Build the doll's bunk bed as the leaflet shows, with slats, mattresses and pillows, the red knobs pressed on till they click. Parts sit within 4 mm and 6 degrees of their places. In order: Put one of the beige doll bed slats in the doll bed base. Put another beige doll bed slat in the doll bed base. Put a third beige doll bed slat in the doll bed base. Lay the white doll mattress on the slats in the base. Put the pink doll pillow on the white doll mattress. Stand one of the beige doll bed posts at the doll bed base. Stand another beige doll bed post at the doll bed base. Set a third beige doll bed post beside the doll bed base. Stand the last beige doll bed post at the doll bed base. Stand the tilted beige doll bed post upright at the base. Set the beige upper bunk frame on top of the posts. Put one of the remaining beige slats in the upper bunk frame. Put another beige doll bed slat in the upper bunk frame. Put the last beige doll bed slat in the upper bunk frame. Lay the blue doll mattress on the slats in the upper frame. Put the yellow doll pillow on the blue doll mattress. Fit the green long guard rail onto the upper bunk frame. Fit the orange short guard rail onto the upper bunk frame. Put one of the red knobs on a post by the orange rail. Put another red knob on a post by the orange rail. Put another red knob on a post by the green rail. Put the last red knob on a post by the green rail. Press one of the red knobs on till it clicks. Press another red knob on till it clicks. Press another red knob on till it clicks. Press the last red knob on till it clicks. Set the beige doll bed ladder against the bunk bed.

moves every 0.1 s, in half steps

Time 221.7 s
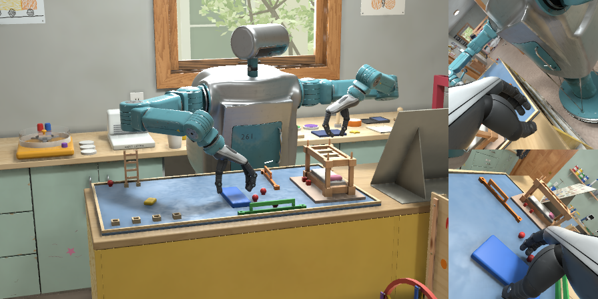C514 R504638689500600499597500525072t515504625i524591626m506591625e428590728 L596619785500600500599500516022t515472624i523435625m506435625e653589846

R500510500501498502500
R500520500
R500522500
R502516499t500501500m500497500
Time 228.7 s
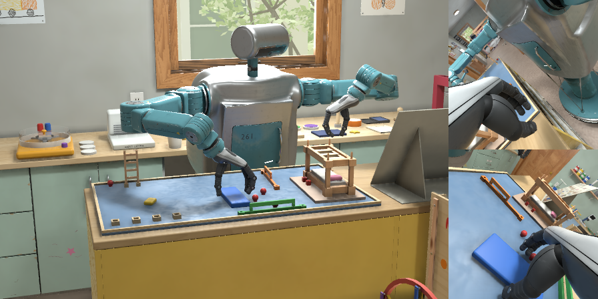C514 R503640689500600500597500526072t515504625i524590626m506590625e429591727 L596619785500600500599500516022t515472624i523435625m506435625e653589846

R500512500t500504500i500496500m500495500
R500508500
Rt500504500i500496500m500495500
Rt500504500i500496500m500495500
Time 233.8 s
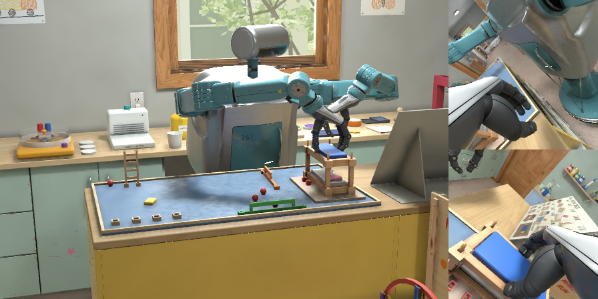C514 R577614711500600499598500520062t515507624i524584625m507584625e485575721 L596619785500600500599500516022t515472624i523435625m506435625e653590846

Rt500498500m500504500
Rm500501500
Rt500501500
R500498500
hold
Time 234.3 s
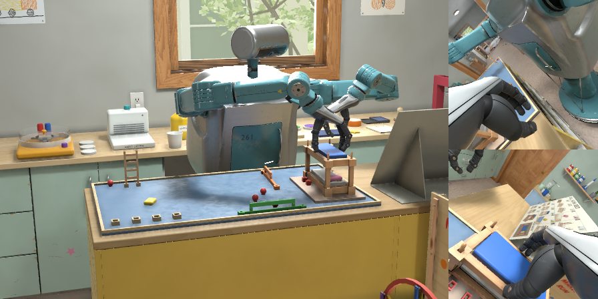C514 R577614711500600499598500520067t515506624i524587625m507588625e485575721 L596619785500600500599500516022t515472624i523435625m506435625e653590846

R500496500
R500492500e498486504
R498482501e498484504
R485474498500502500500
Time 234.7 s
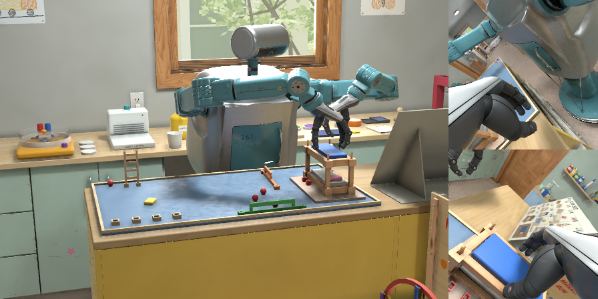C514 R577611711500600499598500520067t515506624i524587625m507588625e485573722 L596619785500600500599500516022t515472624i523435625m506435625e653589846

R460474490500504500500
R430478484500506500500t500505500i500494500m500494500
R406488478500508500500t500511500i500488500m500489500e407492491
R394500476500510500500t500512500i500488500m500488500e393496496
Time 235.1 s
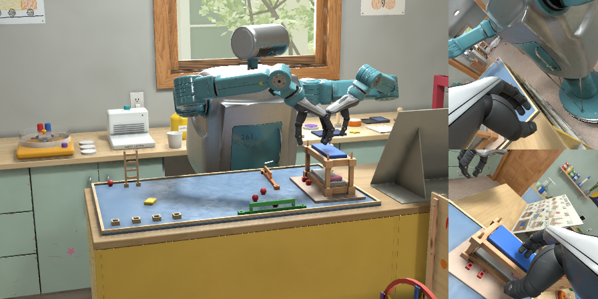C514 R561607707501600498599500515053t515512625i524579625m507581626e472571720 L596619785500600500599500516022t515472624i523435625m506435625e653589846

R388508476501512502500t500510500i500495500m500495500
R388512476501510502500t500503500i500497500m500495500
R388514476501510502500t500502500
R388516476501510502500t500502500i500497500e399518522
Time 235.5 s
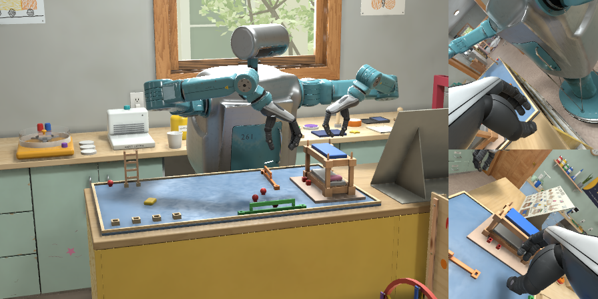C514 R537610703501600499600500507042t515518625i524575625m507575626e449574721 L596619785500600500599500516022t515472624i523435625m506435625e653589846

R388518476501510502500t500501500i500499500m500499500e405518528
R389518477501510502500e411518533
R389520477503510500500
R391522476501510502500
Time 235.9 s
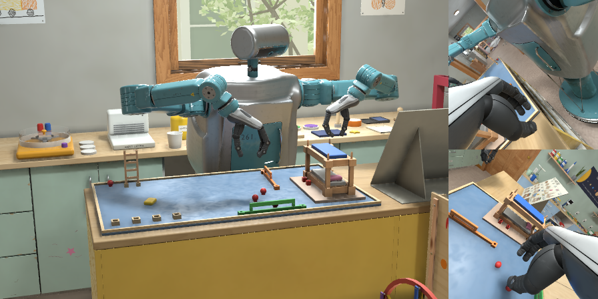C514 R513614698501600499600499499040t515519625i524574625m507574626e430578728 L596619785500600500599500516022t515472624i523435625m506435625e653589846

R390524475501510502500
R391524476501510502500
R391522476500510500500
R391524476501510502500
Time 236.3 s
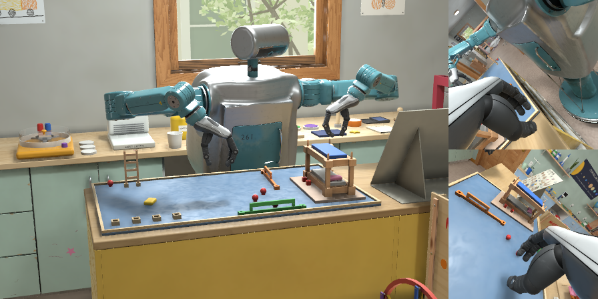C514 R490619693501600500600499492040t515519625i524574625m507574626e415584738 L596619785500600500599500516022t515472624i523435625m506435625e653589846

R391526476501510502500
R391528476501510502500
R391530476500512500500
R392532478500512500500
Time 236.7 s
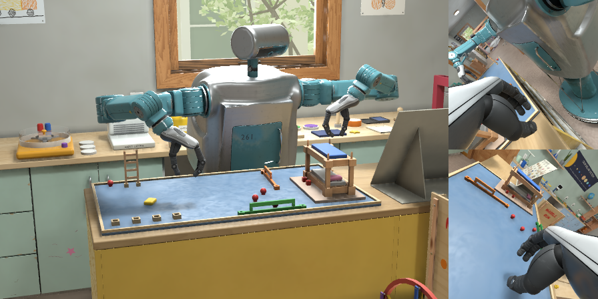C514 R467625688501600500599499483040t515519625i524574625m507574626e407588747 L596619785500600500599500516022t515472624i523435625m506435625e653589846

R392536478501510502500
R399540479500508503500
R409546479500508503500
R430544484500508500500
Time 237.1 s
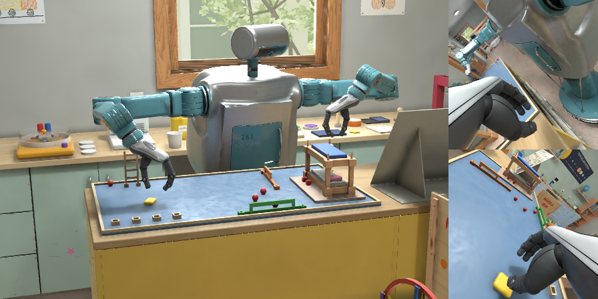C514 R446634683501600501597500477040t515519625i524574625m507574626e403590753 L596619785500600500599500516022t515472624i523435625m506435625e653589846

R460538490
R483524496
R494510500
hold
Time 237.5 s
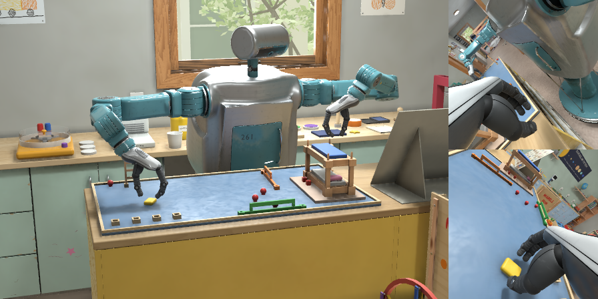C514 R442638683501600500597499476040t515519625i524574625m507574626e402591754 L596619785500600500599500516022t515472624i523435625m506435625e653589846

R500500500
hold
R502502499
R501512502
R501520504498500501500
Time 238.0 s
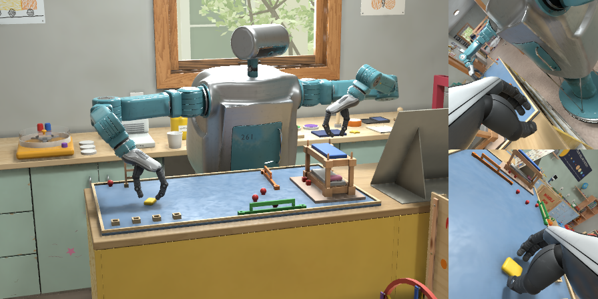C514 R443640683501600500597499476040t515519625i524574625m507574626e402591754 L596619785500600500599500516022t515472624i523435625m506435625e653589846

R500522503
R500518500t500503500i500497500m500497500
Rt500505500i500495500m500494500
R500506500t500505500
